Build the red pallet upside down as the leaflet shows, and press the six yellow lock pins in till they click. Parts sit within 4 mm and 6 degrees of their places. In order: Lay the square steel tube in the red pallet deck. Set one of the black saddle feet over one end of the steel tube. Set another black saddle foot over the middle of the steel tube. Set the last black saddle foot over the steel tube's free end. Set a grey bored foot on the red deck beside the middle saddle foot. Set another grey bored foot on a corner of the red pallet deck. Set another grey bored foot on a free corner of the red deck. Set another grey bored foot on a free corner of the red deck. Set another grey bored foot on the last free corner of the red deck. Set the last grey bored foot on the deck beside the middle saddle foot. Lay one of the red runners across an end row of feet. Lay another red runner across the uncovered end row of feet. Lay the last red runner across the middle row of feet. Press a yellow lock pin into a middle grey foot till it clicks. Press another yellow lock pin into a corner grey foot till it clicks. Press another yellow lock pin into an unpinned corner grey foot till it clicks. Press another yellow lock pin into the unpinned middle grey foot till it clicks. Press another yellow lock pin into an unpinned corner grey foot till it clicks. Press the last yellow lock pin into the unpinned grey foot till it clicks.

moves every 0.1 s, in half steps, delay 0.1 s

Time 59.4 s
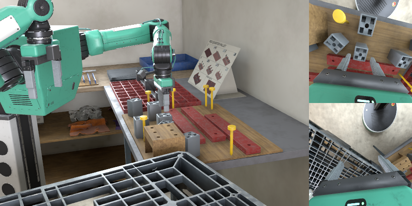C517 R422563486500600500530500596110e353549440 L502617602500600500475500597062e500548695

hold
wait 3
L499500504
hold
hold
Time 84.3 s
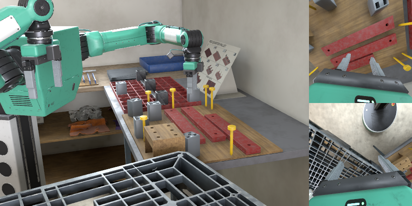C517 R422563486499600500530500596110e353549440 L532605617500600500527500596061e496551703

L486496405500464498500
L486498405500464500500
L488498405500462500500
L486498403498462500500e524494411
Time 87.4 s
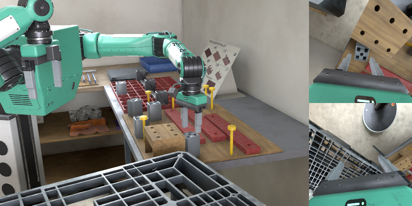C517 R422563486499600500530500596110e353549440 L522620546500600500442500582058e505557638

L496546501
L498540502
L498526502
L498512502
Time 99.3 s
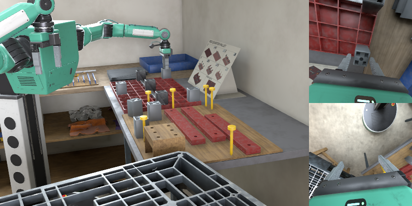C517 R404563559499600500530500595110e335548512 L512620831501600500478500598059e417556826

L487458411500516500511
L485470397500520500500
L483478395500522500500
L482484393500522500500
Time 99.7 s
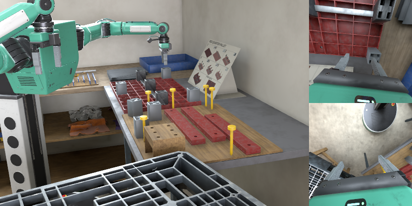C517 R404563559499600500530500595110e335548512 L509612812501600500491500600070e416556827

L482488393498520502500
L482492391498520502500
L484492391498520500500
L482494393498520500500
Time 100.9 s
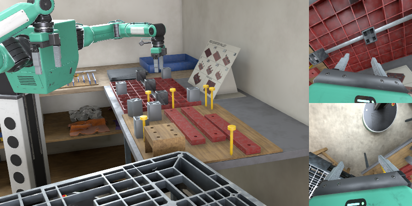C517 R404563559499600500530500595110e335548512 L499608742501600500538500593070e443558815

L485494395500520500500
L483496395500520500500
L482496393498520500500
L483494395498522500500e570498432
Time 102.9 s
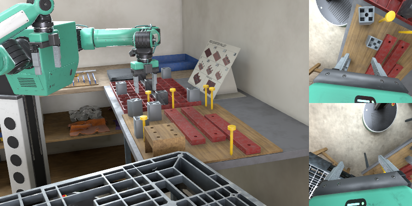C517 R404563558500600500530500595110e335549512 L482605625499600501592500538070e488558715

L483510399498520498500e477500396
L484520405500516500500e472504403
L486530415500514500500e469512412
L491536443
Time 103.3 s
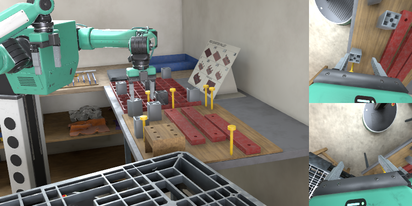C517 R404563558499600500530500595110e335549512 L479609602500600501597500525070e483559694

L498534474
L501526496
L498514502
L498508502
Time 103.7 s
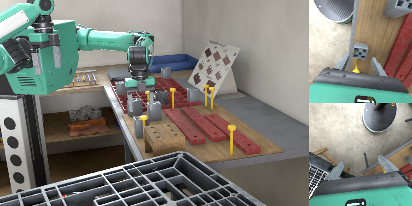C517 R404563558499600500530500596110e335548512 L478616596500600501597500523070e481562690

L498506502
hold
hold
hold
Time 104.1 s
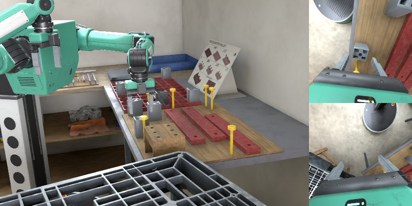C517 R404563558499600500530500595110e335548512 L478617596500600501597500523070e481563690

L498498502
L498500502
L497514505
L495528505498500498500
L497540505
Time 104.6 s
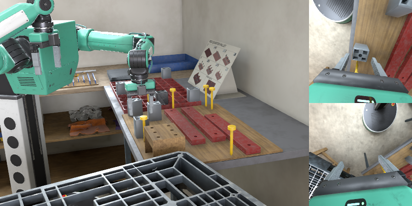C517 R404563558500600500530500595110e335548512 L478620596500600500597500523070e481565691

L499544504
L498538502
L498524502
L496512503
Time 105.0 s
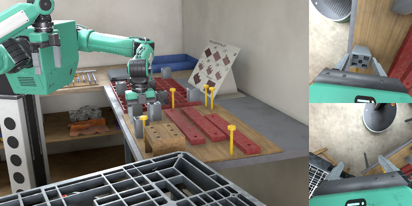C517 R404563558499600500530500595110e335548512 L478629596500600500597500523070e481570691

hold
hold
L500496502500500500460
L500496502500500500460
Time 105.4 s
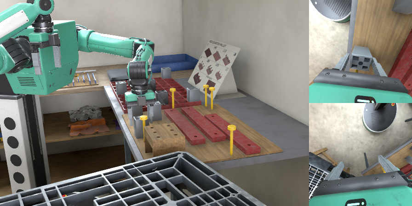C517 R404563558500600500530500595110e335548512 L478629597500600500597500523064e481570691

L498498502500500500460
L498498502500500500490
L498498502500500500490
L498498502500500500490
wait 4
L497478505e502482498
L496454511
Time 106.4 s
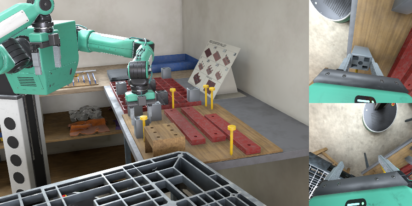C517 R404563558499600500530500595110e335549512 L478629597500600500597500523055e481568691

L493440534
L489438559
L485446580
L483454592500502500500
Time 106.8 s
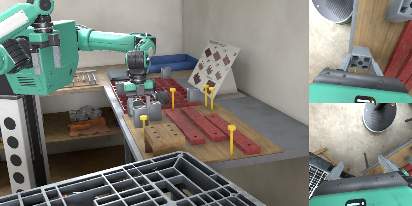C517 R404563558500600500530500595110e335548512 L476617605501600499597500523055e485563701

L480462599e522480586
Re500500500 L480468601
L480472603
L478474603
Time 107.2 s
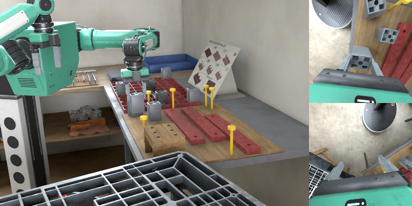C517 R404563558500600500530500595110e335548512 L472609626501600499597499522055e489558721

L479480605
L480480603502502502500
L480482603
L478484603
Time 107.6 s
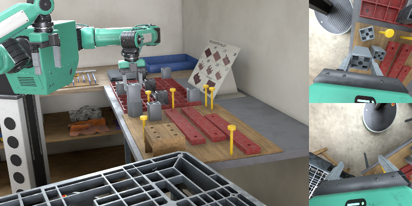C517 R404563558499600500530500595110e335549512 L468605648500600500598500522055e489557742

L479490605500500500500
L479498605
L480516603500502500500
L483534592
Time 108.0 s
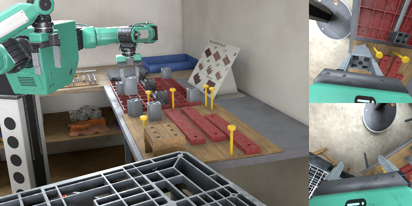C517 R404563558500600500530500595110e335549512 L464604670501600499598499521055e484559764

L485554571
L490566550
L494560527
L496546511e493516507
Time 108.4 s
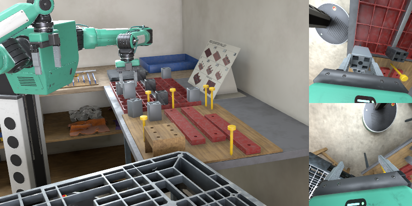C517 R404563559500600500530500595110e335549512 L461616684501600499598500521055e478566776

L498528502
L500514500
L498508502
L498504502
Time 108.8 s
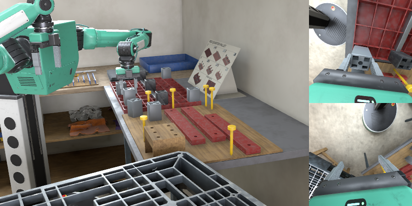C517 R404563558499600500530500595110e335549512 L461622684501600500598499521055e477567777

hold
L498500500
hold
hold
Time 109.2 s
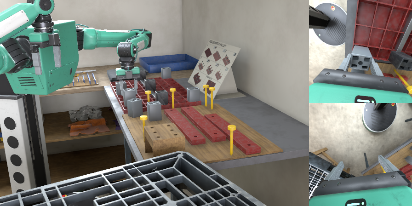C517 R404563558499600500530500595110e335549512 L461623684501600500598499521055e477568777

hold
L498504500490500504500
L496512499483498507500
L496514503487498504500
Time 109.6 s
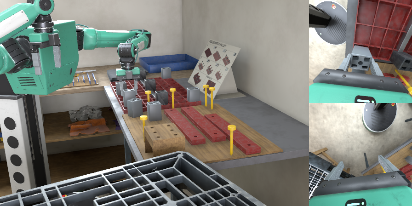C517 R404563558499600500530500595110e335549512 L461624684498600493598503521055e475569780

L499510504
L501506506
L503502508
L501502504504500497500
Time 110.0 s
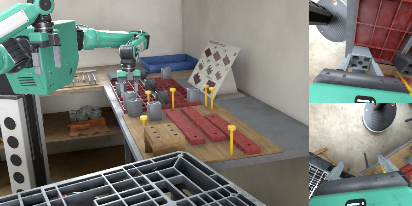C517 R404563558499600500530500595110e335549512 L461626685497600491598505521055e474570783

L500506500509500494500
L497510496511500494500
L497512494509500494500
L497512496
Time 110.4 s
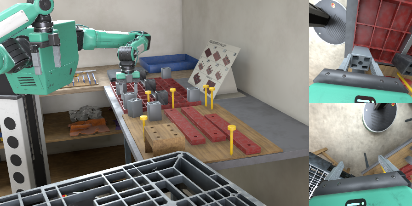C517 R404563558499600500530500595110e335549512 L461629684501600498598500522055e477571777

L498512500
hold
hold
hold
L498506500498502500512
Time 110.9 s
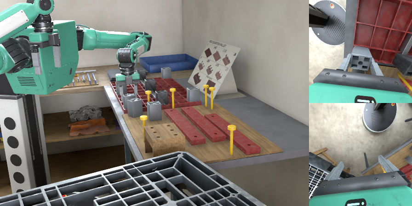C517 R404563558500600500530500595110e335549512 L461630684501600499598500522055e477572776

hold
hold
L498498502500500498500
L498486502
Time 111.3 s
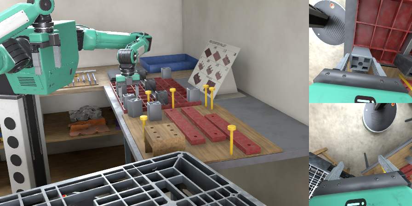C517 R404563558499600500530500595110e335549512 L461631683500600498598500521067e477572776

L498464502
L501446496
L505434483500498500500
L510440472500490500500
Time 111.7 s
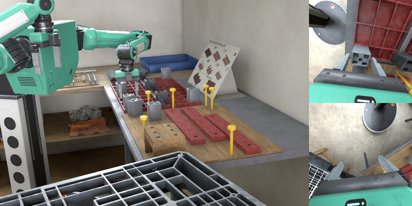C517 R404563559500600500530500595110e335549512 L461622683501600498598499521067e479567774

L513458466500476500500
L516474463500466502503
L517480465502464502500e518488461
L515484465502464500500e517484457
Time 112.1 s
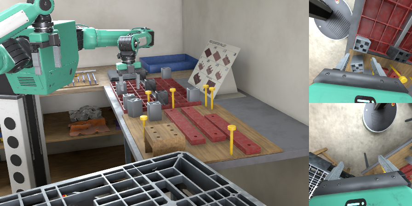C517 R404563558499600500530500595110e335548512 L464614675500600499592500540070e483564766

L514488463500464500500
L516492461500466500500
L518494459500472500500
L515506465500482500500
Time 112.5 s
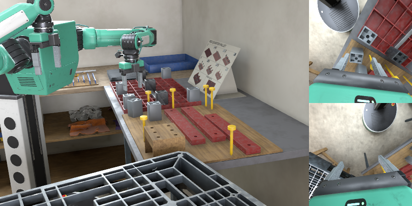C517 R404563558500600500530500595110e335549512 L468611666500600500578500562070e486563756

L510520476
L506524487
L502518498
L498512502
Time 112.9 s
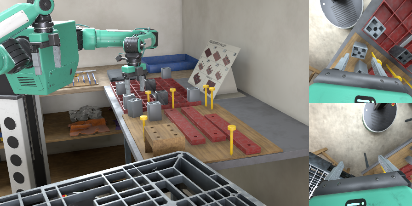C517 R404563558499600500530500595110e335549512 L470615661500600500575500566070e487565753

L498506502
L498502502
L498502502
hold
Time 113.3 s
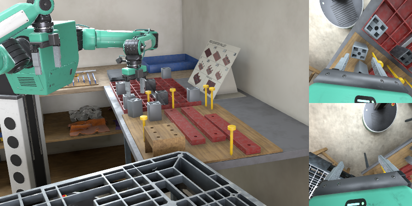C517 R404563558500600500530500595110e335549512 L470617661500600500575500566070e487566753

hold
hold
L492504501500508500500
L488514502500514500500
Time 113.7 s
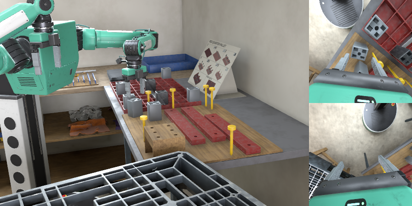C517 R404563558499600500530500595110e335549512 L470618661500600500577500564070e487566753

L490536502500510500500
L494552501500504500500
L496548503500502500500
L498536502
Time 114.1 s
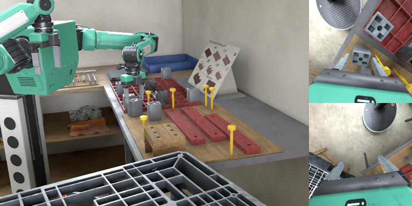C517 R404563558499600500530500595110e335549512 L469627660500600500580500560070e486572752

L498518502
hold
hold
L498498502498500500460
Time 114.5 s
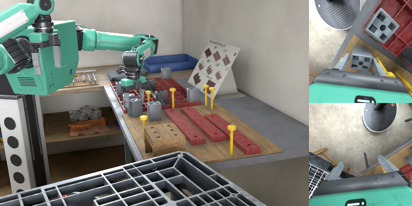C517 R404563558500600500530500595110e335549512 L468630660500600500580500560070e486573752

L498498502498500500460
L498498502500500500460
L498498502500500500490
L498498502500500500490
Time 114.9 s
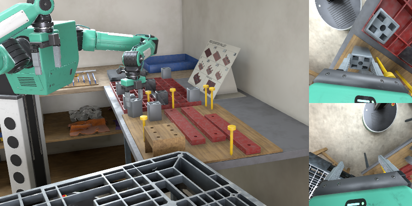C517 R404563558499600500530500595110e335549512 L468629660500600500580500560056e486573753

L498498502500500500490
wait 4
L498476502
L498450502
L501422506e505456503
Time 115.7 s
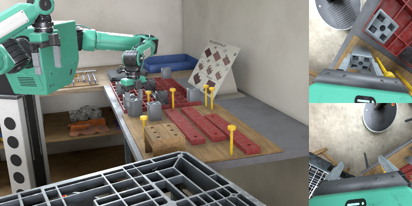C517 R404563558499600500530500595110e335549512 L468626660500600500580500560056e486571752

L502404512e504446510
L504398526e499444520
Re502502500 L505404544500502500500e492450538
L509420565500504500500e484464561
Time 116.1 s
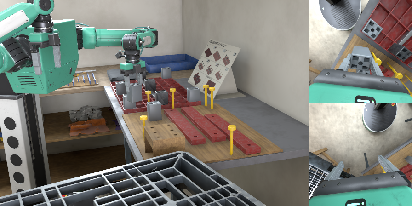C517 R404563558499600500530500595110e335548512 L469606664500600500580500560056e486559758

L512442585500506500500e471474584
L510468600500508500500e461488596
L509488606500508500500e450500603
L508502608500508500500e440504605
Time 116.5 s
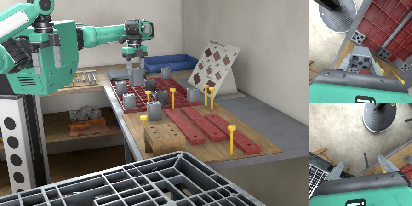C517 R404563558500600500530500595110e334548512 L472596683500600500583500556056e477556779

L503506607502508500500
L499508608502508500500
L497508606500508500500
L493508607500508502500
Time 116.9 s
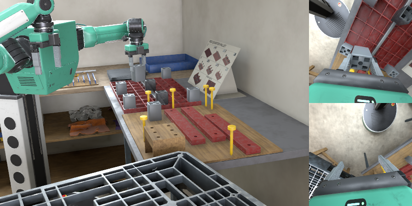C517 R404563559500600500530500595110e335548512 L473597707500600500586500551056e460557801

L489508607500508502500
L487506607500508500500
L483506604502508500500
L478508603502508500500
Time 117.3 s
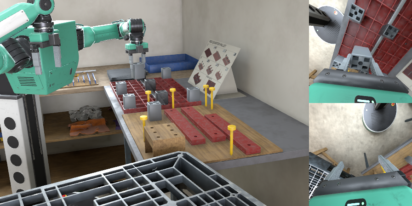C517 R404563559499600500530500595110e335548512 L471599730500600499589501545056e436557819

L476508603500508500500
L472506604500508500500
L468506603502508500500e372490535
L466506599502508500500e376494522
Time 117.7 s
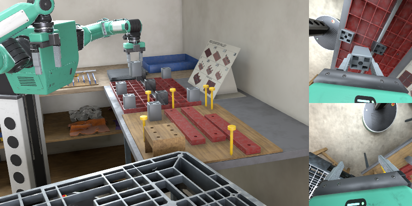C517 R404563559499600500530500595110e335548512 L466602753500600500592501539056e407555829

L464506599500508500500e374494513
L459508598500508500500e373492505
L455508597500508500500e378494496
L453508595502508500500e385496489
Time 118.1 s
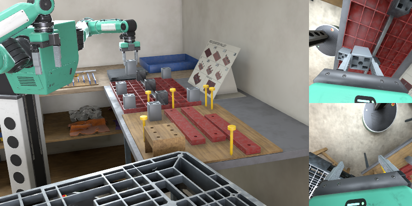C517 R404563559499600500530500595110e335548512 L458604775500600499594500534056e379553829

L448510594502508500500e391494479
L448514590500508500500e397500476
L446514588500508500500
L442520589502508500500
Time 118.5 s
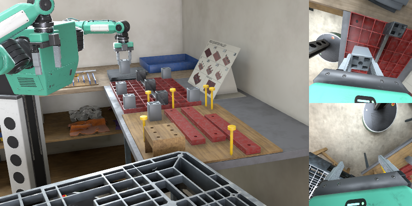C517 R404563559499600500530500595110e335548512 L447606795500600499596500528056e356553824

L439526585502508500500e417500465
L445534574500506500500e432508469
L452542565500504500500e445506473
L468544540e473506484
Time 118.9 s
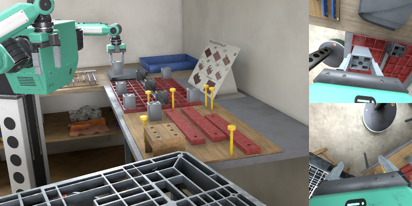C517 R404563559500600500530500595110e335548512 L435614813500600500597500523056e340553817

L486540516e491506495
L497528505e500506500
L500516500
L500506498
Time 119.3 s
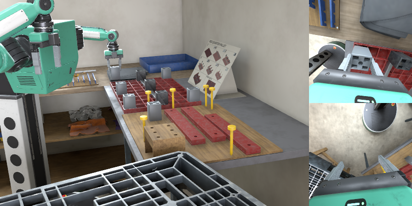C517 R404563559499600500530500595110e335548512 L432622817500600500598500522056e339555816

L500502498
hold
L500500500
hold
